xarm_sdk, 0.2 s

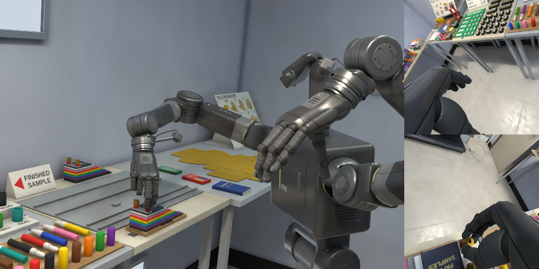R 474 -104 93, 0 -1 -100, 6 100 -1, 7, tips 15 35 124, 24 56 125, 6 58 125, -9 40 59, -21 40 54. L 381 494 355, 0 0 -100, -100 0 0, 96, tips 15 12 123, 21 -106 124, 4 -106 125, -13 -107 122, -28 -104 102. Base. Camera 788 1195 556, -32 -93 -19, -95 31 10
right.set_servo_cartesian([474.2, -104.1, 93.3, -179.6, -0.2, 176.7])
right.set_gripper_position(59)
right.move_thumb(15.1, 35.2, 124.0)
right.move_index(24.2, 56.3, 125.2)
right.move_middle(6.4, 57.5, 125.2)
right.move_ring(-9.3, 39.7, 59.3)
right.move_little(-21.0, 39.5, 54.0)
left.set_servo_cartesian([381.3, 494.4, 354.5, 179.9, -0.1, -90.0])
left.set_gripper_position(850)
left.move_thumb(15.0, 12.0, 123.1)
left.move_index(21.1, -105.6, 124.2)
left.move_middle(4.0, -106.2, 125.3)
left.move_ring(-12.6, -106.9, 121.5)
left.move_little(-28.2, -104.4, 102.2)
base.move(0.0, 0.0, 0.0)

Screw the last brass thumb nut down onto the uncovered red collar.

right.set_servo_cartesian([473.6, -104.0, 93.8, -180.1, -0.1, 154.5])
right.set_gripper_position(0)
right.move_thumb(16.0, 45.0, 121.0)
right.move_index(23.0, 51.7, 123.5)
right.move_middle(5.8, 52.3, 123.3)
right.move_ring(-9.9, 40.2, 57.5)
right.move_little(-20.8, 40.0, 52.9)
left.set_servo_cartesian([381.5, 494.4, 353.9, 180.0, -0.1, -90.0])
